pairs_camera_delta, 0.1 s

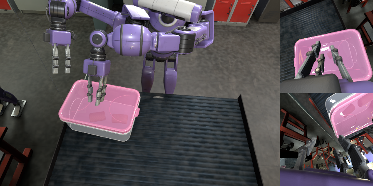R -375 -118 937, -13 95 29, 65 30 -70, 71. L -191 21 875, -12 95 29, -98 -16 12, 30. Camera 932, 0 -58 -81

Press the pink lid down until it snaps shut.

R: position x=+2 y=-2 z=+0 grip=+37 | L: position x=+34 y=-23 z=-29 rotation rx=-0.1 ry=-0.3 rz=+0.2 grip=+32
